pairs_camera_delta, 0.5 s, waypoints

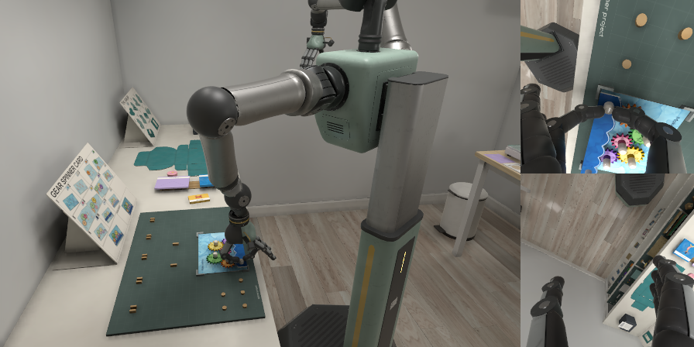R 261 -503 1686, -1 91 42, -72 28 -63, 126, tips 0 -75 145, 23 74 147, 0 74 147, -23 74 147. L -57 272 1100, 3 90 44, -95 16 -28, 9, tips 0 16 128, 23 -95 135, 0 -11 130, -23 -96 135. Base. Camera 744, 1 -91 -42

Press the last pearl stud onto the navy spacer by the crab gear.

R: position x=+0 y=+0 z=+0 rotation rx=+0.1 ry=+0.0 rz=+0.0 | L: position x=+0 y=-6 z=-3 rotation rx=+0.0 ry=+0.0 rz=-0.1 grip=+10 thumb thumb_x=+0 thumb_y=+6 thumb_z=+0 index index_x=+0 index_y=-1 index_z=-1 middle middle_x=+0 middle_y=-7 middle_z=+0 ring ring_x=+0 ring_y=-1 ring_z=+0 | base forward=+0 left=+0 turn_left=+0.0
